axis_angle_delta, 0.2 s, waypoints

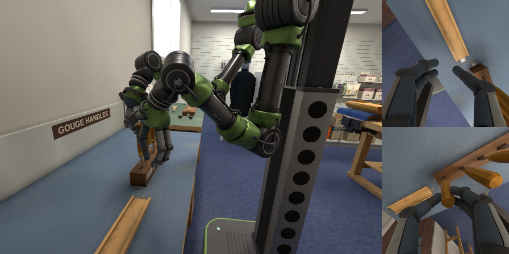R 510 206 992, -3 -4 -100, -38 -92 5, 13, tips 0 -14 144, 12 17 146, -12 16 146. L 411 369 968, 5 7 -100, 83 -56 0, 27, tips 0 23 146, 12 -21 147, -12 -21 147. Base. Camera 272 802 1185, 8 -96 -28, -99 -10 4

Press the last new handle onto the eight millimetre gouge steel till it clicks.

right position: 0.0 -0.1 0.0; gripper: 0.1; thumb: 0.0 0.1 0.0; index: 0.0 -0.1 0.0; middle: 0.0 -0.1 0.0
left gripper: 2.7; thumb: 0.0 0.0 0.0; index: 0.0 -0.1 0.0; middle: 0.0 0.0 0.0
base: 0.0 0.0 0.0
